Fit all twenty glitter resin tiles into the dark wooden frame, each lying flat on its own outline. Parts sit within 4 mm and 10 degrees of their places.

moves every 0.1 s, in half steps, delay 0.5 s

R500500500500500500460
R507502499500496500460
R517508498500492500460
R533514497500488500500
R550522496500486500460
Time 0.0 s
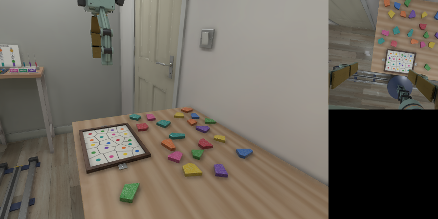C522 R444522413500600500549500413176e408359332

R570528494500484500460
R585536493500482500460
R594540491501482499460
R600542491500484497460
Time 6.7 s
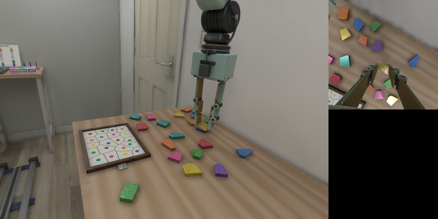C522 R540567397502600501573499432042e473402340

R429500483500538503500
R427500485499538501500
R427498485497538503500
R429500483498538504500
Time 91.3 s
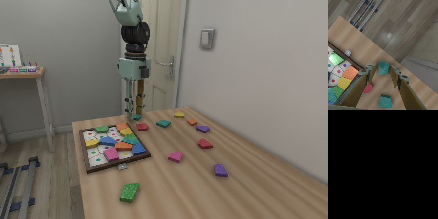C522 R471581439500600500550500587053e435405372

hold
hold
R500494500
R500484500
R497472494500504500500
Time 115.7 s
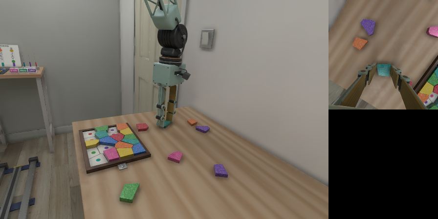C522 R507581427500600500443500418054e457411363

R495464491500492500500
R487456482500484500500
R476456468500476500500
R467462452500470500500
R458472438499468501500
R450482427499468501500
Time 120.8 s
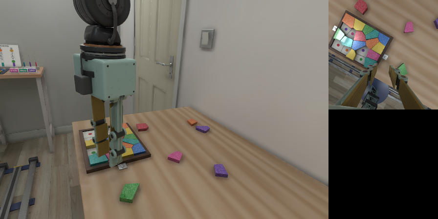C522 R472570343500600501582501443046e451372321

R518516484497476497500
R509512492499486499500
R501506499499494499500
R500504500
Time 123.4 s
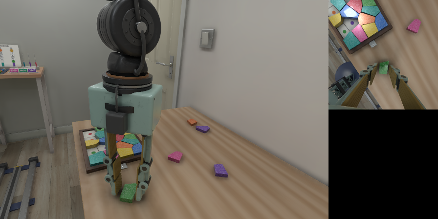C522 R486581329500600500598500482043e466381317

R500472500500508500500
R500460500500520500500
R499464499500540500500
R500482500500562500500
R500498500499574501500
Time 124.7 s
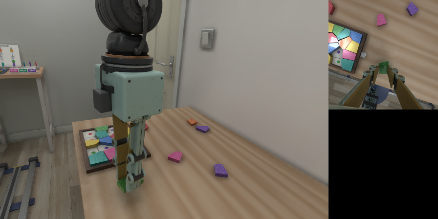C522 R486573329500600500560500420033e460374313

R481488520500534500500
R468486534500532500500
R455486549501536501500
R442486561501538501500
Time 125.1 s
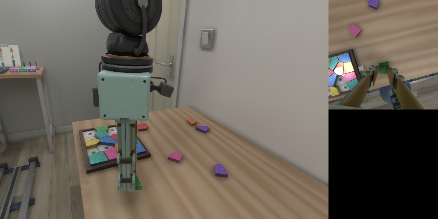C522 R486573329500600500496500400033e460374313

R434490567501538501500
R430496571501538501500
R428500573503538503500
R430504571503538503500
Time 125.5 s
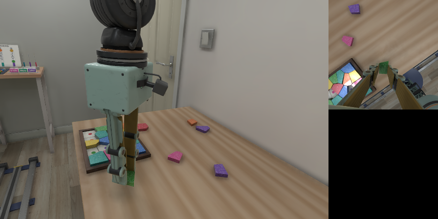C522 R482571333500600500471500404033e456372316

R434510567503538503500
R445516558503538503500
R457518544503536503500
R469518531503532503500
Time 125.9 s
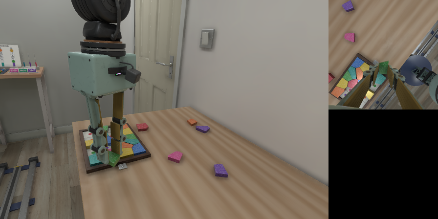C522 R468569348501600499445500417033e444370326

R481516520503524503500
R494510508503512503500
R499506501
hold
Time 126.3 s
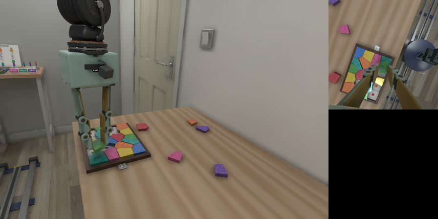C522 R455570362501600499423500436033e434372338

hold
R501500499
hold
R500504500
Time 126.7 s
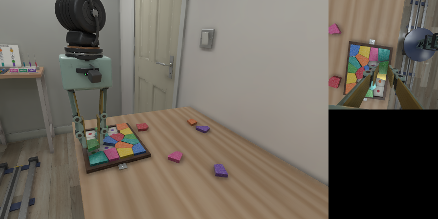C522 R450574367500600499413500450033e433375343

R500510500
R500516500
R499518499
R499518499
R500514500
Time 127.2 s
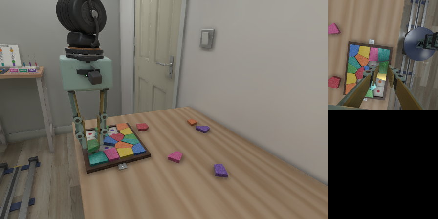C522 R450574367499600500413500451033e434375342

R500510500501502499510
R500504500500502500505
R500500500500500500500
hold
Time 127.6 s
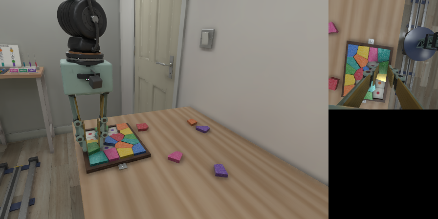C522 R450577367499600500413499451033e435378345

R499496499
R500488500
R503478500500498500500
R514470501500492500500
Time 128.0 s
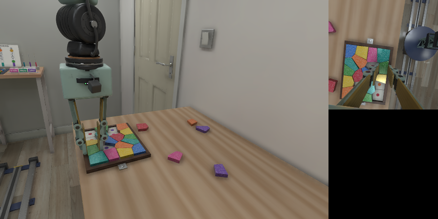C522 R450579367500600500413500451036e436379346

R531468502500486500518
R550472501500480500500
R566478502500478500500
R586486503499478499500
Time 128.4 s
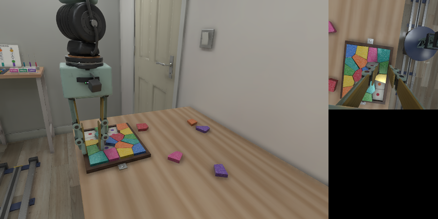C522 R450578367500600500413500451038e435378345

R599490502499478499500
R606496504499478499500
R610500503499478499500
R610502503500478497500
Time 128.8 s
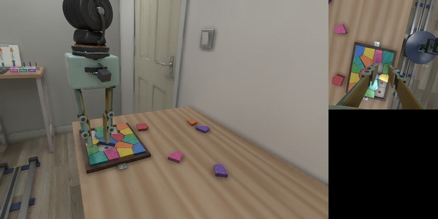C522 R456572367500600501418500442041e436374339

R610504503502478496500
R605506503502478496500
R598512504499478496500
R583516503499478496500
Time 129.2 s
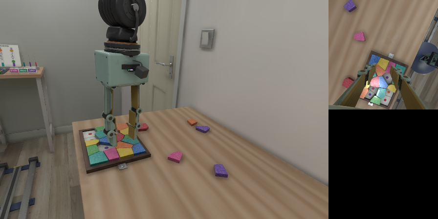C522 R480569368499600500431499428056e449377333

R565520503500480494500
R544522501500482494500
R528518501502486496500
R513512502502494496500
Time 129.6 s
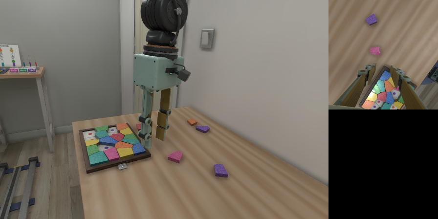C522 R503570368498600500444499417056e461384330

R501506501
hold
R500502500
hold
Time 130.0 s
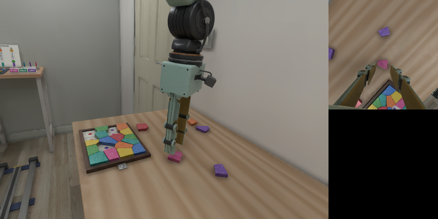C522 R516574369498600500457499410056e468390330

hold
R500510500
R500518500
R500522500
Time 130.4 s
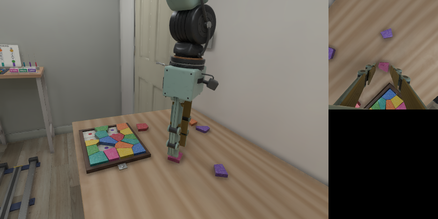C522 R516575369500600500458500409056e468390330

R497518500
R499514501
R500510500
hold
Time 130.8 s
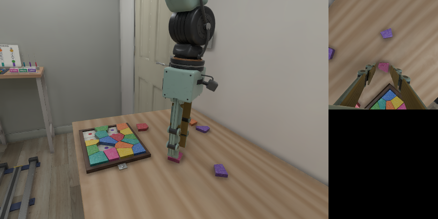C522 R517577369500600500458500409056e469391331

hold
R500500500500500500485
hold
hold
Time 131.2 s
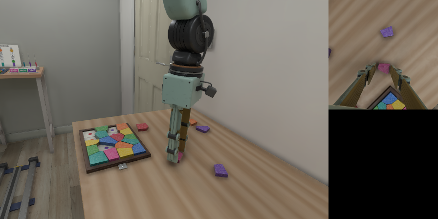C522 R516580369500600500458500409056e470393332

hold
hold
R500492500
R499480501
R490466504500506500500
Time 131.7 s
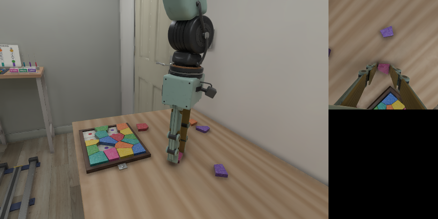C522 R516580369500600500458500409046e470393332

R478458509500512500500
R462460518499516501500
R445468525499518501500
R429476534499518501500
